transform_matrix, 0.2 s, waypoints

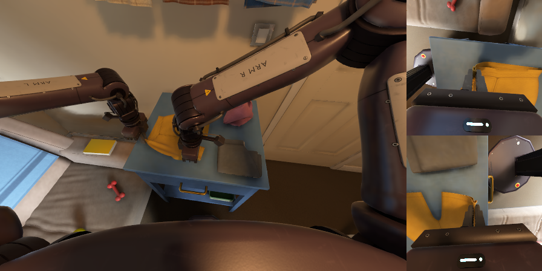R 376 32 91, 0 0 -100, -99 15 0, 4. L 490 264 56, -1 0 -100, 99 -15 -1, 7. Base. Camera 130 1 563, 60 -1 -80, -2 -100 0
right matrix: -0.149 -0.989 -0.001 0.376 -0.989 0.149 0.002 0.032 -0.002 0.002 -1.000 0.091; gripper: 0.004
left matrix: 0.145 0.989 -0.007 0.490 0.989 -0.145 -0.004 0.264 -0.005 -0.006 -1.000 0.056; gripper: 0.007
base: 0.000 0.000 0.000

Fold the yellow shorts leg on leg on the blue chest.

right matrix: -0.147 -0.989 -0.002 0.361 -0.989 0.147 0.001 0.033 -0.001 0.003 -1.000 0.098; gripper: 0.000
left matrix: 0.145 0.989 -0.009 0.476 0.989 -0.145 -0.003 0.265 -0.005 -0.008 -1.000 0.060; gripper: 0.000
